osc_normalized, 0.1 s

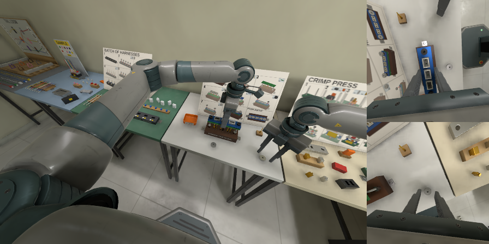R 512 -226 824, -1 0 -100, -56 -83 0, 45. L 601 -19 872, 0 0 -100, -100 1 0, 40. Camera 131 26 1322, 64 24 -73, 35 -94 0

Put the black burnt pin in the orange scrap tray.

[0.023, 0.053, 0.071, 0.000, -0.002, -0.130, 0.56, -0.031, 0.067, 0.030, 0.000, 0.000, 0.000, 0.55]
